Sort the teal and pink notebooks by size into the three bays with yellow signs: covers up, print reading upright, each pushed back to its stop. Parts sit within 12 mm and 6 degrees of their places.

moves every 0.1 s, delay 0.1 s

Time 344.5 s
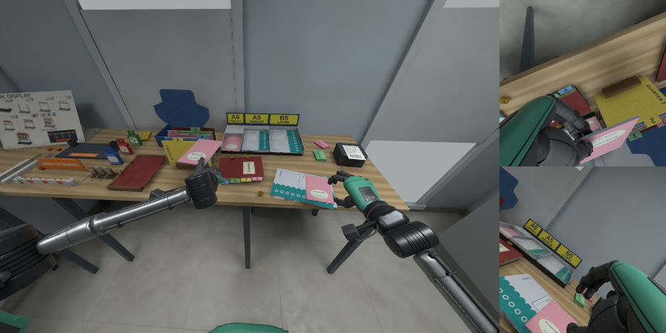C541 R569596340492577564490436576042t515519624i524575625m506575625r490540566l479540559e601589211 L461583357472490596495401489000t514461624i523446625m506446625r490457556l478458551e401570276 E503538

L486491502498486504500
L490494501499490503500t501486495i499507498m500506498
L495496500
L498499500500498501500
hold
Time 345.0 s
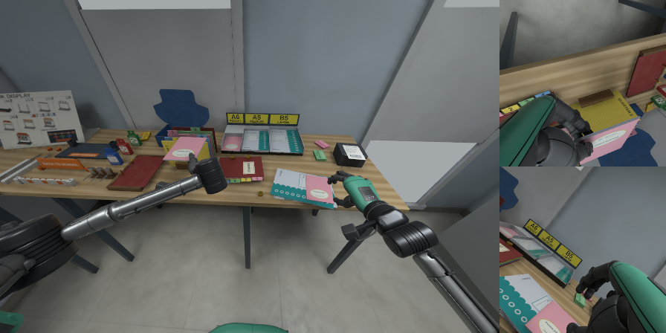C541 R569597340492577564490436576042t515519624i524575625m506575625r490540566l479540559e601589211 L454580358453491588504400492000t514461624i523446625m506445625r490457556l478458551e407570280 E503538

hold
hold
hold
hold
L501499499
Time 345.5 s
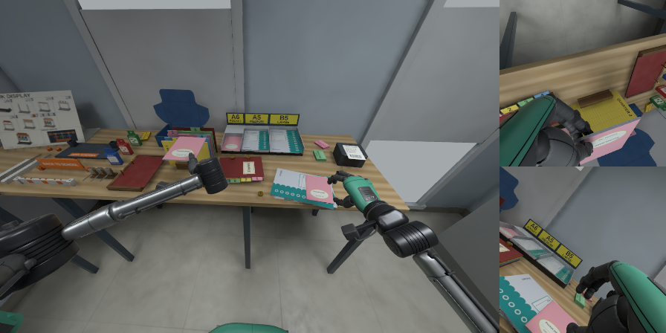C541 R569596340492577564490436576042t515519624i524575625m506575625r490540566l479540559e601589211 L454580358453491588504400492000t514461624i524447625m506446625r490457556l478458551e407570281 E503538

hold
hold
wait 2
B504498500
B510496500
B517493500
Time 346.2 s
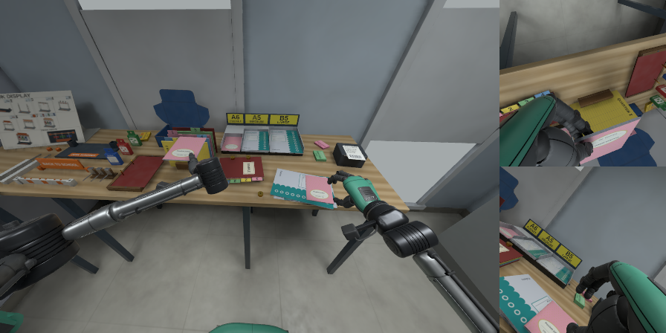C540 R569596340492576564490436576042t515519624i524575625m506575625r490540566l479540559e601589211 L454579358453491588504400492000t514461624i524447625m506446625r490457556l478458551e407570281 E503538

B523491500
B529488500
B534486500
Lt502485495 B538484500
B541483500
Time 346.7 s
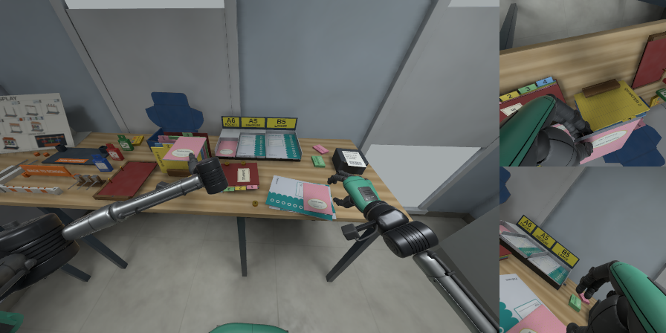C541 R569596340492577564490436576042t515519624i524575625m506575625r490540566l479540559e600589209 L454579358453491588504400492000t514461624i524447625m506446625r490457556l478458551e406570279 E503538

B543482501
B545482501
R500500500 B545482500
B544482500
B542483500
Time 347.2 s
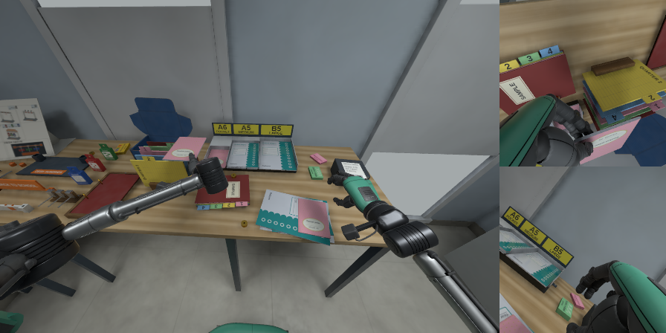C541 R569597339492577564490436576042t515519624i524575625m506575625r490540566l479540559e600589208 L454580357453491588504400492000t514461624i524446626m506446625r490457556l478458551e406570278 E503538

B540484500
B536485500
B532487500
B527489500
B521492500
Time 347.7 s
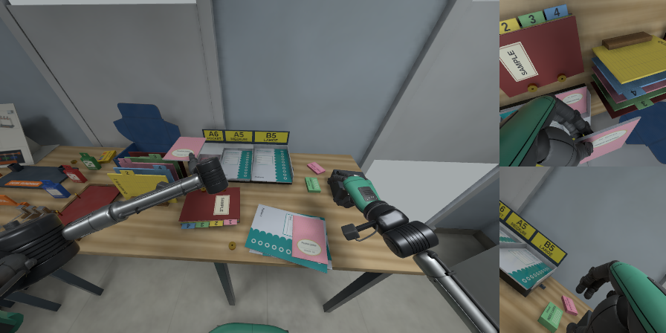C541 R569597339492577564490436576042t515519624i524575625m506575625r490540566l479540559e600589209 L454580357453491588504400492000t514461624i524446626m506446625r490457556l478458551e406570279 E503538

B514494501
B507497500
hold
hold
hold
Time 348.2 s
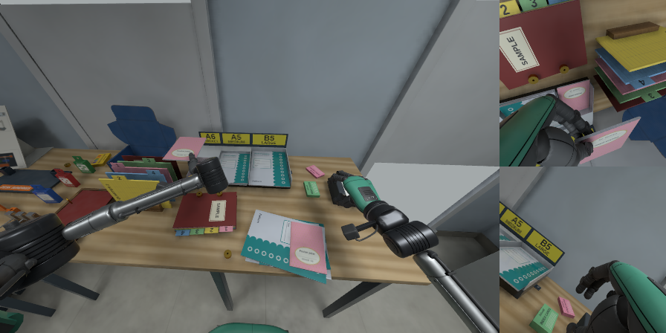C541 R569597339492577564490436576042t515519624i524575625m506575625r490540566l479540559e601589210 L454580357453491588504400492000t514461624i524446626m506445625r490457556l478458551e407570280 E503538

hold
hold
L501504504498500498500
L501509508495501496500
L502516514491502493500
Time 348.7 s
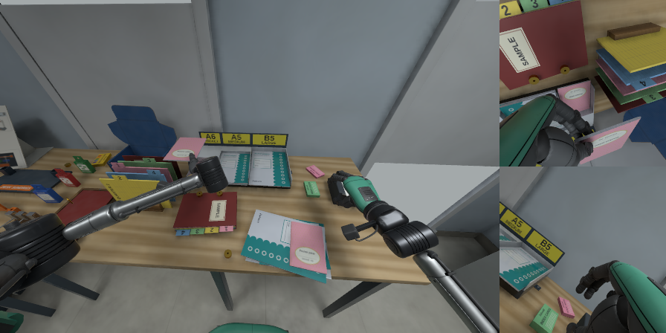C541 R569597339492577564490436576042t515519624i524575625m506575625r490540566l479540559e601589210 L454581358453493588502400494000t514461624i524446626m506445625r490457556l478458551e407570280 E503538

L502522519488503491500
L503525523486503489500
L503526524485503489500
L502525522486502489500
L502524519487501490500
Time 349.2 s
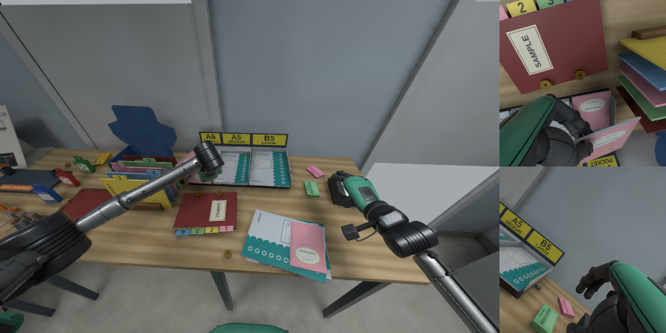C541 R569597339492577564490436576042t515519624i524575625m506575625r490540566l479540559e601589210 L456595370458524588484403519000t514461624i524446626m506445625r490457556l478458551e412571283 E503538

L501521515488500491500
L501518512490498493500
L501511507494496497500
L502504503498494499500
L501499500500493500500
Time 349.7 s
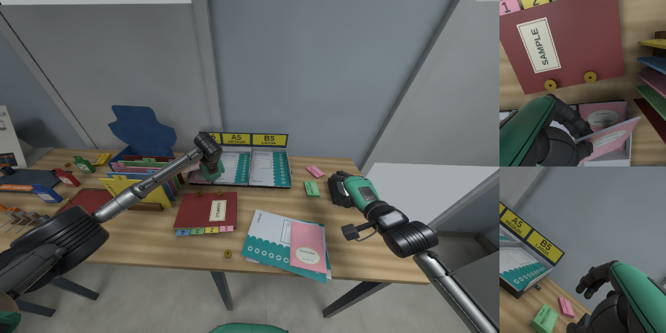C541 R569597339492577564490436576042t515519624i524575625m506575625r490540566l479540559e601589210 L456604375458541581473409532000t514461624i524446626m506445625r490457556l478458551e417571286 E503538

L501499500500493500500
L501499500500493500500t503486495i498507497
L501500500500493500500
L500500501501493500500
L501499501501493500500
